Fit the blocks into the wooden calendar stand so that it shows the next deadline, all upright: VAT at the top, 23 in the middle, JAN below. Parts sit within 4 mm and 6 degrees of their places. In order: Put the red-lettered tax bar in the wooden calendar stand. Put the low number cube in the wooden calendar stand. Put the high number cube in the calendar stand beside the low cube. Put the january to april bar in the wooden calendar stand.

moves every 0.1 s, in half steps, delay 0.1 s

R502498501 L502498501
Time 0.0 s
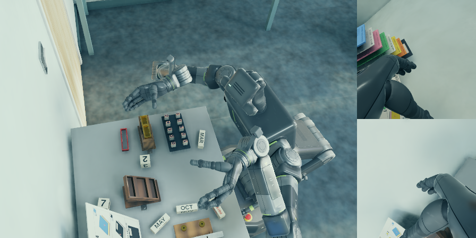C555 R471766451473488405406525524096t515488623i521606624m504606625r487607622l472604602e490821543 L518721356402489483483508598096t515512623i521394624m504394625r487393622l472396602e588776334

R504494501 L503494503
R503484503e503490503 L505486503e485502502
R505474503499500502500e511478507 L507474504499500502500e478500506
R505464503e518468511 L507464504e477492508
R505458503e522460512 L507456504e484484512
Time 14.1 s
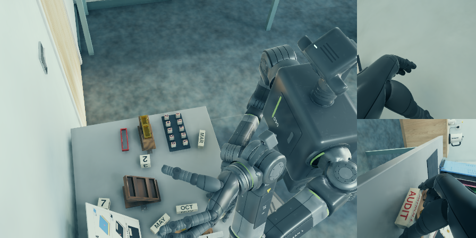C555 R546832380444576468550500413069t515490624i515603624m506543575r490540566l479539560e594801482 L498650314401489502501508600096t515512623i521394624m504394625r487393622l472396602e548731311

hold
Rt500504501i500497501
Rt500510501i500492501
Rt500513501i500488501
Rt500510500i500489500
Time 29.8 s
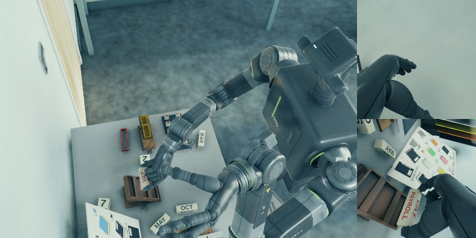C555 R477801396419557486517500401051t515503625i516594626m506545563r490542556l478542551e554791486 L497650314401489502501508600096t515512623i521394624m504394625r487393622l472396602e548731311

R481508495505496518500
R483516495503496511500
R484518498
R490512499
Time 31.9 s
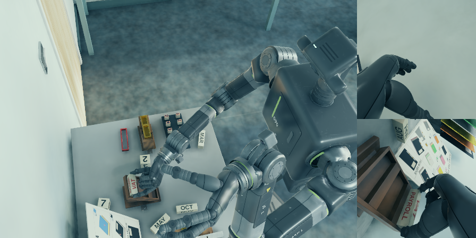C555 R468811393406527480520496402051t516502625i515593626m506545563r490543556l478542551e557793486 L497650315401489502501508600096t515512623i521394624m504394625r487393622l472396602e548731311

R499508502499500502500
hold
hold
hold
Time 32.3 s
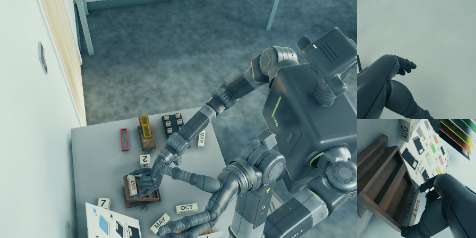C555 R467812393406525479520496402051t515503625i515593626m506545563r490543556l478542551e557793486 L497650314401489502501508600096t515512623i521394624m504394625r487393622l472396602e548731311

Rt501509501i500492501
Rt500499500i500499500
Ri500501500
R501498502t500499500i500501500
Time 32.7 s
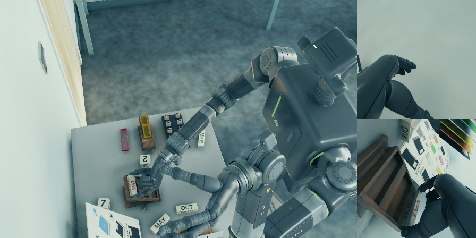C555 R467813393406526479520496402053t514502625i515595626m506545563r490543556l478542551e557793486 L497650314401489502501508600096t515512623i521394624m504394625r487393622l472396602e548731311

Rt501498500i501502500
Rt501497500i500502500
Rt501490499i500507499m500499504r500499504l500499503
Rm500499507r500499503
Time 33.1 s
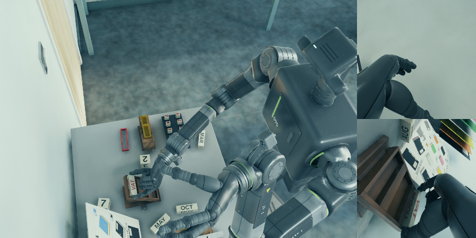C555 R467813394406526479520496402058t515498625i515598626m506545563r490543556l478542551e557793486 L497650314401489502501508600096t515512623i521394624m504394625r487393622l472396602e548731311

Rm500498507r500498507l501498506
Rm500500506r500499504l500499504
Rm500500504l500500503
Rm500501503r500500502l500500502
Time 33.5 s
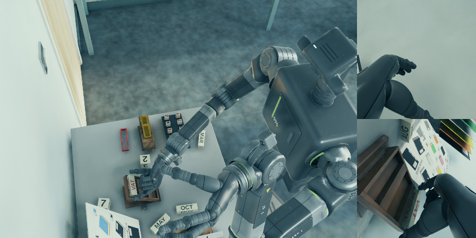C555 R467813394406526479520496402068t515490624i515603625m506543572r490541562l478540556e557793486 L497650314401489502501508600096t515512623i521394624m504394625r487393622l472396602e548731311

R510492503r500500502
R521484506m500500501r500500502
R531476508r500500502l501500501
R537474510
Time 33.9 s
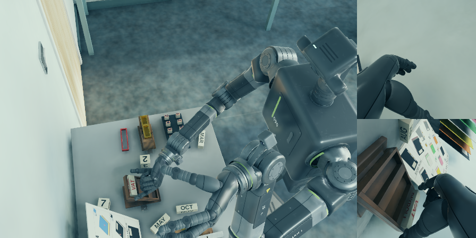C555 R469811394406526479520496402068t515490624i515603625m506544574r490541564l478540558e560794487 L497650314401489502501508600096t515512623i521394624m504394625r487393622l472396602e548731311

R535474509
R531478506l500499501
R519482505
hold
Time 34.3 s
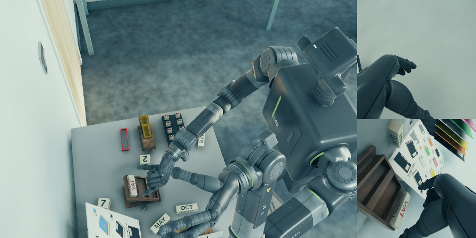C555 R476807396406526479520496402068t515490624i515603625m506543574r490541566l479539559e565795489 L497650314401489502501508600096t515512623i521394624m504394625r487393622l472396602e548731311

hold
hold
R502498501
Re484490514
Re473482524
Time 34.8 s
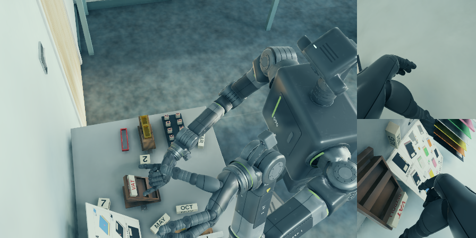C555 R476806396406526479520496402068t515490624i515603625m506543574r490541566l479539560e564795489 L497650314401489502501508600096t515512623i521394624m504394625r487393622l472396602e548731311

Re466478528
R502498501e468478525
Re467478522
Re467476522
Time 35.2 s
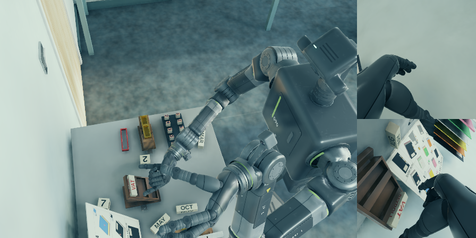C555 R476806396406526479520496402068t515490624i515603625m506543574r490541566l479539560e560792493 L497650314401489502501508600096t515512623i521394624m504394625r487393622l472396602e548731311

Re468476520
Re466474520
Re464472517
Re462468517
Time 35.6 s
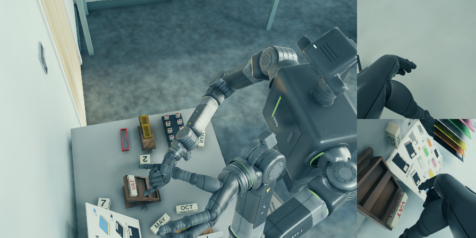C555 R476806396405525480520496402068t515490624i515603625m506543574r490541566l479539560e554787497 L497650314401489502501508600096t515512623i521394624m504394625r487393622l472396602e548731311

Re460464516
Re457462515
R502498501e453458512
Rt500503501i500497501e450454509
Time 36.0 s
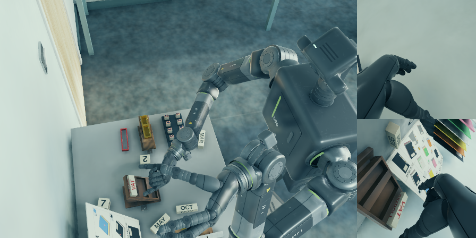C555 R476806396405525480520496402068t515490624i515603625m506543574r490541566l479539560e544779501 L497650314401489502501508600096t515512623i521394624m504394625r487393622l472396602e548731311

R501496502499506498500t500508501i500492501e462464504
R502496507497512495500t500513501i500487501e482484499
R504492509496522493500t500511500i500489500
R503490513494530490500t500508499i500491499
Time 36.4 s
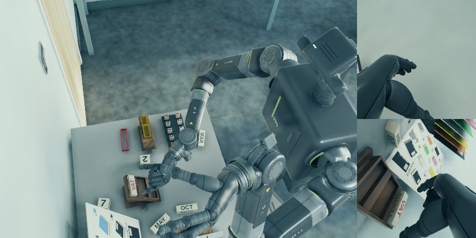C555 R476806396405527484515494401052t515501625i515592626m506543574r490541566l479539560e539774501 L497650314401489502501508600096t515512623i521394624m504394625r487393622l472396602e548731311

R502490515492536490500t500508499i500497499
R502492517493538488500t500503500i500496500
R502494515493540488500i500499500
R502496517493540488500t500504500i500493500l500500499
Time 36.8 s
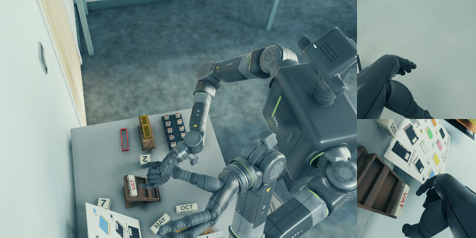C555 R476805400406533502494490401041t515508624i515586625m506543574r490541566l479539560e540777498 L497650314401489502501508600096t515512623i521394624m504394625r487393622l472396602e548731311

R500498516493540488500t500503500i500498500l501500500
R499496518493540488500t500504500i500495500e507522460
R499498518493540488500t499500500i500501500e505522458
R499500518492540490500e506520456
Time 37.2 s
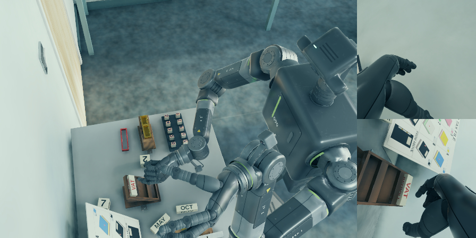C555 R476805404413542525467487406037t515511625i515581625m506543574r490541566l479539559e542782491 L497650314401489502501508600096t515512623i521394624m504394625r487393622l472396602e548731311

R499504518493540488500t500499500
R499504518493540488500
R499504518493540488500
R497504518492540490500
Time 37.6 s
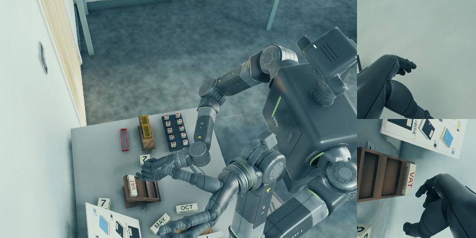C555 R476806408428551546440487421037t515511625i515582625m506543574r490541566l479539559e544787480 L497650314401489502501508600096t515512623i521394624m504394625r487393622l472396602e548731311

R497506520491540487500
R497510520491540487500
R497512520493540488500e498502454
R497512520493540488500e489496458
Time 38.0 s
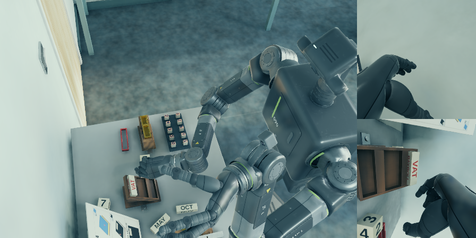C555 R476809413447560560420489441037t515511625i515582625m506543574r490541566l479539559e545789471 L497650314401489502501508600096t515512623i521394624m504394625r487393622l472396602e548731311

R494514521493540488500e488494460
R496516522493540488500
R497520520493536488500
R497520518494534490500
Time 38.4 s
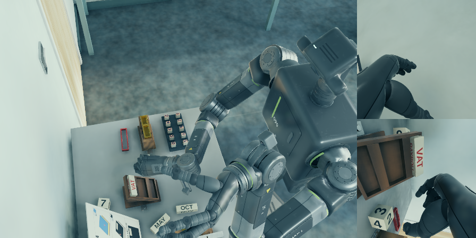C555 R476812416467565568408493462037t515511625i515582625m506543574r490541566l479539559e544788465 L497650314401489502501508600096t515512623i521394624m504394625r487393622l472396602e548731311

R498518516494528492500
R498514514495522495500
R499510512497516495500
R499508510497514495500
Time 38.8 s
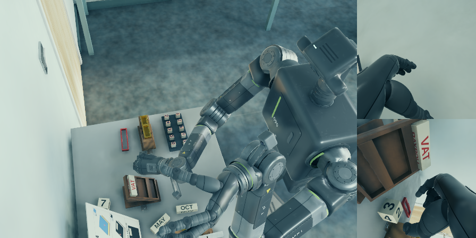C555 R476816420486570570402498482037t515511625i515582625m506543574r490541566l479539559e544788459 L497650314401489502501508600096t515512623i521394624m504394625r487393622l472396602e548731311

R500504506
R501500504498504499500
R501498502
hold
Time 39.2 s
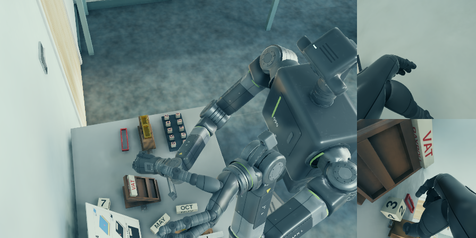C555 R476817420491571570401500488037t515511625i515582625m506543574r490541566l479539559e544788457 L497650314401489502501508600096t515512623i521394624m504394625r487393622l472396602e548731311

hold
R498516514
R495534526
R495546534501500498500
R496544532
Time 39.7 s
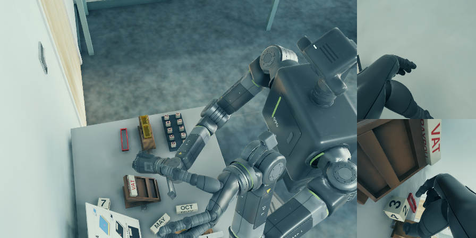C555 R475823424491571570401500488037t515511625i515582625m506543574r490541566l479539559e545789460 L497650314401489502501508600096t515512623i521394624m504394625r487393622l472396602e548731311

R500536525500500500500
R501530519
R501520513
R499514510
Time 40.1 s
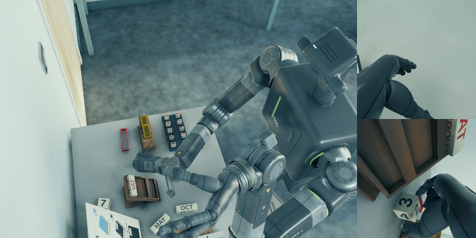C555 R474829428492571570401500488037t515511625i515582625m506543574r490541566l479539559e547790462 L497650314401489502501508600096t515512623i521394624m504394625r487393622l472396602e548731311

R500508508
hold
hold
hold
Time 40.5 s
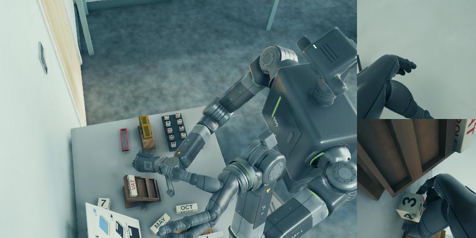C555 R474830429491571570401500488037t515511625i515582625m506543574r490541566l479539559e547790463 L497650314401489502501508600096t515512623i521394624m504394625r487393622l472396602e548731311

Rt500503500i500497500
Rt500505500i500495500
Ri500495500
Rt500504500i500495500
Rt500504500i500495500
Rt500504500i500495500
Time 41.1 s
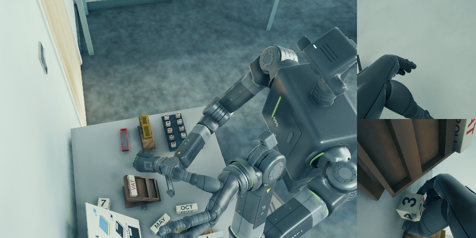C555 R474830429491571570401500488030t515515625i515577625m506543574r490541566l479539559e547790463 L497650314401489502501508600096t515512623i521394624m504394625r487393622l472396602e548731311

Rt500504500i500496500
Rt500504500i500496500
Rt500505500i500495500
R502498501t500503499i500497499
Rt501509498i501491498m500500498r500500499l500500498
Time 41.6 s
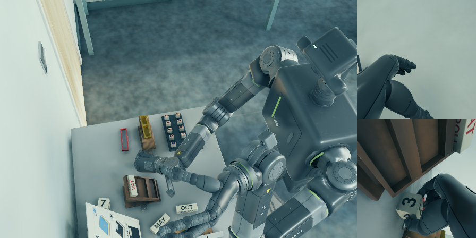C555 R474830429491571570401500488023t515520625i515572626m506543574r490541566l479539559e547790463 L497650314401489502501508600096t515512623i521394624m504394625r487393622l472396602e548731311

Rt501515496i502485496m500500497r500500497l500500497
Rt501517496i502484496m500500497
Rt501517496i502483496m500500497r500500497l501500497
Rm500500497r500500497
Rm500500497l501501498
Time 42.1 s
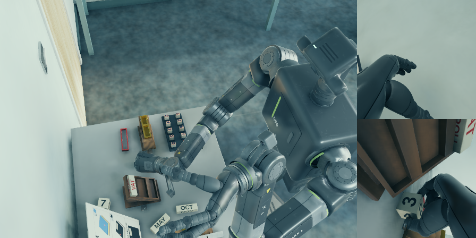C555 R474830428491571570401500488021t515521624i515571625m506543570r490540562l479539556e547790463 L497650314401489502501508600096t515512623i521394624m504394625r487393622l472396602e548731311

Rm500500497r500500497l500500498
hold
R502488501m500500497r500501497l500500498
R501470496
R505452491493502502500
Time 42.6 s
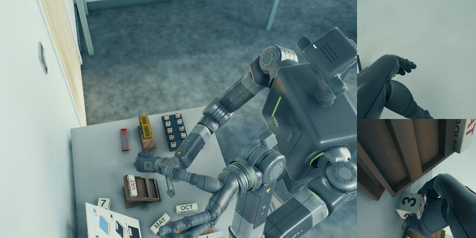C555 R474829428491571570401500488021t515521624i515571625m506544566r490541558l479539553e547790463 L497650314401489502501508600096t515512623i521394624m504394625r487393622l472396602e548731311

R513442483484506504500m500501498r499501498l500501499e493496502
R522450481475510508500
R526462480468514510500
R529478485464514509500m500501499r500501499l500501499
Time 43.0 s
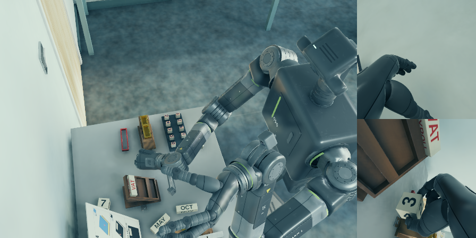C555 R477820425492578562400495492021t515521624i515571625m506544563r490542556l479540552e548791463 L497650314401489502501508600096t515512623i521394624m504394625r487393622l472396602e548731311

R529484483464514511500
R529488483464514511500
R529490483464516511500
R529492483462514510500
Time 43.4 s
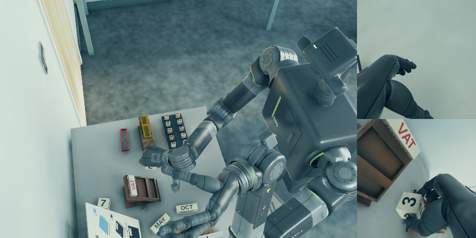C555 R482818420491590542401488504022t515521624i515571625m506545563r490543556l478541551e554794464 L497650314401489502501508600096t515512623i521394624m504394625r487393622l472396602e548731311

R529494483464514511500
R529496483464514511500
R529496483464514511500
R529498485464514511500
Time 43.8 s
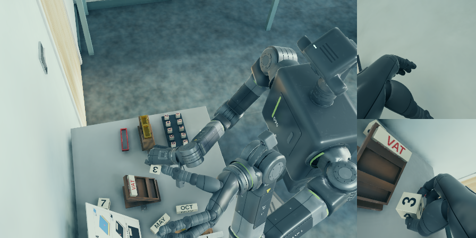C555 R488817416487597520403483517022t515521624i515571625m506545563r490543556l478541551e562798465 L497650314401489502501508600096t515512623i521394624m504394625r487393622l472396602e548731311

R529498485464514511500e539512515
R531498484463514513500e529508524
R531498484461514512500e520506532
R531502484462514510500e520504534
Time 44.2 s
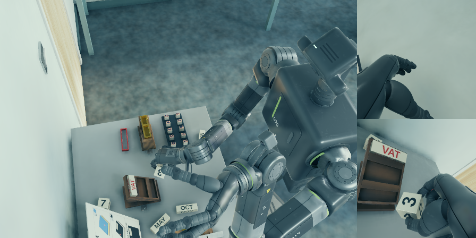C555 R493817411480598497406482530022t515521624i515571625m506545563r490543556l478541551e569800469 L497650314401489502501508600096t515512623i521394624m504394625r487393622l472396602e548731311

R531502484462514510500e518502534
R531504484464514511500e518500534
R529506483464514511500e524502527
R529508483464514511500e538506519
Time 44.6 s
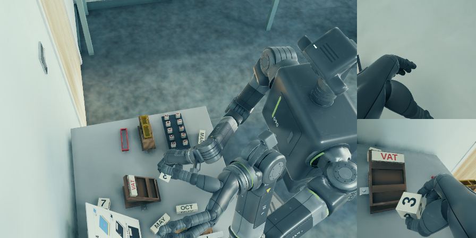C555 R498818407471593475411484543022t515521624i515571625m506545563r490543556l478541551e573800475 L497650314401489502501508600096t515512623i521394624m504394625r487393622l472396602e548731311

R529510483462514510500e541506515
R532512482464514511500e534502520
R532514482464514511500e528500520
R527522485466512510500
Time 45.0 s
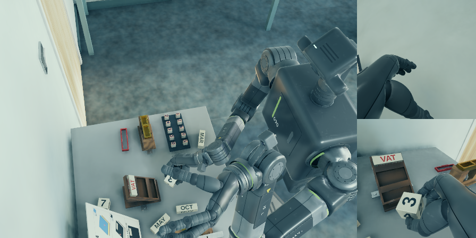C555 R504820402462582457417490555022t515521624i515571625m506545563r490543556l478541551e579801478 L498650314401489502501508600096t515512623i521394624m504394625r487393622l472396602e548731311

R522534487471510509500
R517542492480508505500
R510542494489504503500
R502534499
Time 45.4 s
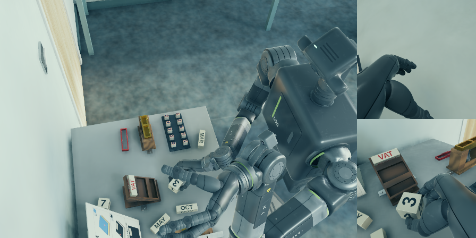C555 R507826399455571446421496561022t515521624i515571625m506545563r490543556l478541551e586801479 L498650314401489502501508600096t515512623i521394624m504394625r487393622l472396602e548731311

R501526502
R501518502
R501514502
R500510500
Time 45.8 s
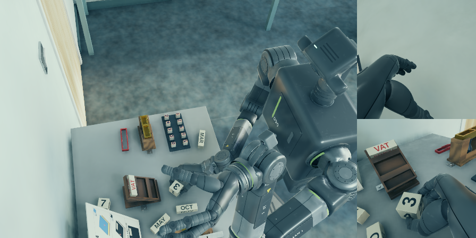C555 R508831399455571446421496561022t515521624i515571625m506545563r490543556l478541551e587801479 L498650314401489502501508600096t515512623i521394624m504394625r487393622l472396602e548731311

hold
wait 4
R499498502
R499498504
Re493500504
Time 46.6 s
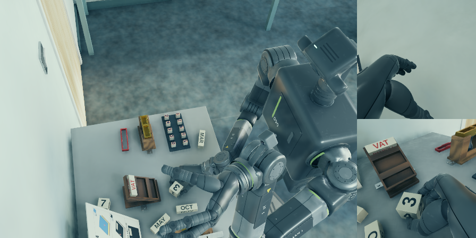C555 R507832399455571446421496561022t515521624i515571625m506545563r490543556l478541551e587801479 L498650314401489502501508600096t515512623i521394624m504394625r487393622l472396602e548731311

R499498502
hold
hold
Rt501512498i502487497
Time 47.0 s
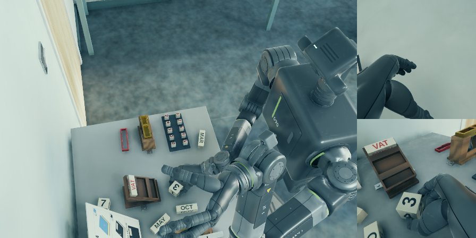C555 R507832399455571446421496561022t515521624i515571625m506545563r490543556l478541551e586801480 L498650314401489502501508600096t515512623i521394624m504394625r487393622l472396602e548731311

Rt500504499i500496499
Rt500499500i500501500
Rt500499500i500501500
Rt500499500i500502500
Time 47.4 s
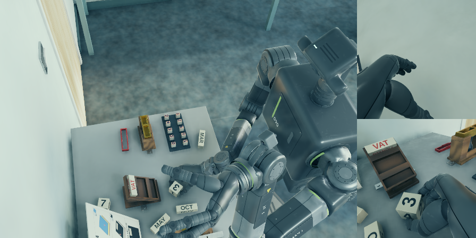C555 R507832399455571446421496561024t515520624i515573625m506545563r490543556l478541551e586801480 L498650314401489502501508600096t515512623i521394624m504394625r487393622l472396602e548731311

Rt500498500i500502500
Rt500494500i500506500m500499502r500499501l500499501
Rt500492500i500509500m500499505r500497503l501498503
Rm500500506r500498506l501499505
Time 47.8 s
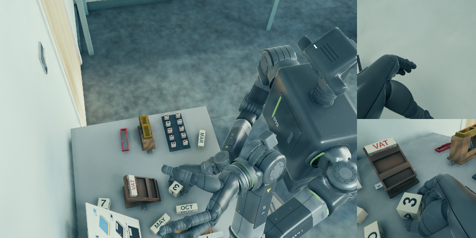C555 R507832399455571446421496561032t515514624i515579625m506544565r490541557l478540552e586801480 L498650314401489502501508600096t515512623i521394624m504394625r487393622l472396602e548731311

Rm500500506l501499504
Rm500500506r500500503
Rm500499505r500500502l500500503
R501496502r500500502
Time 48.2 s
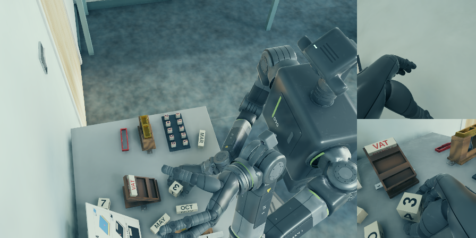C555 R507832399455571446421496561037t515511624i515583625m506544573r490540562l479539556e586801480 L498650314401489502501508600096t515512623i521394624m504394625r487393622l472396602e548731311

R506482508r500500502l500500503
R512466516m500500501r500500502
R515450523500492500500r500500502
R512444524500480500500r500500502
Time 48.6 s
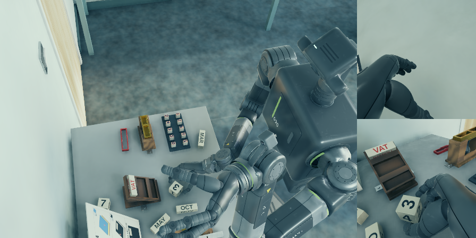C555 R509827402456571445420497560037t515511624i515583625m506544574r490540565l478539559e587801482 L498650314401489502501508600096t515512623i521394624m504394625r487393622l472396602e548731311

R502458517500468500500e467480568
R493476511500462500500e452474572
R486490505501460498500e444468568
R487492503499458498500e443464563
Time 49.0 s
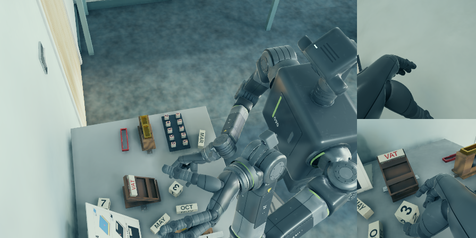C555 R509821404470571437408497540037t515511624i515583625m506544574r490540566l478539559e579796495 L498650314401489502501508600096t515512623i521394624m504394625r487393622l472396602e548731311

R485490500499458498500e438460562
R487492501500456500500e434456559
R487492501500456500500e432452552
R487492501500458500500e431446548
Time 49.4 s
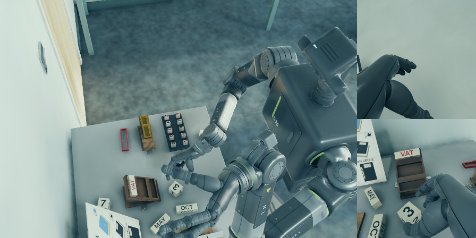C555 R507820403489571431401497512037t515511624i515583625m506544574r490540566l478539559e567788506 L497650314401489502501508600096t515512623i521394624m504394625r487393622l472396602e548731311

R487492501499458498500e429442541
R487490501501458498500
R485492500501458498500
R486490498500456500500
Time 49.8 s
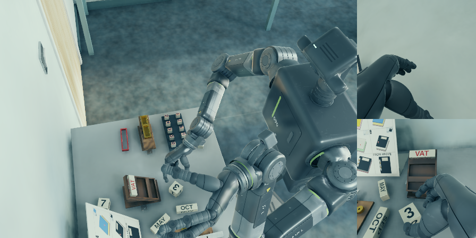C555 R505819403510571431401498484037t515511624i515583625m506544574r490540566l478539559e554777513 L497650315401489502501508600096t515512623i521394624m504394625r487393622l472396602e548731311

R488492499501456498500
R488492499501458498500
R490492497501464498500
R492492498498468499500
